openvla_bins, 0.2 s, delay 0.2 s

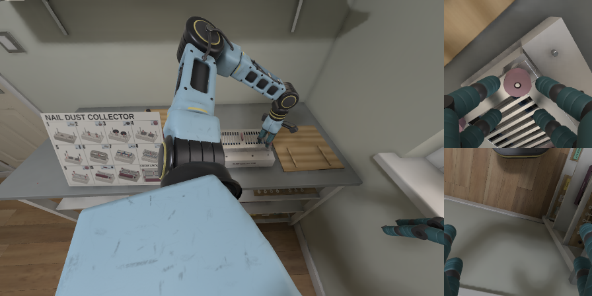R 348 193 233, 0 66 75, -30 -72 63, 112, tips 19 -66 131, 19 66 131, -19 66 131, -19 -66 131. L 197 -37 665, -7 62 78, -58 62 -53, 32, tips 19 24 131, 19 -24 131, -19 -24 131, -19 24 131. Base. Head 72 49. Camera 578, 0 -66 -75

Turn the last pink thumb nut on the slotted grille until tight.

128 128 128 128 128 128 255 128 128 128 128 128 128 128 128 128 128 128 128 128 129 127 128 111 108 21 128 121 128 128 136 128 128 135 128 128 121 128 128 128 128 128 128
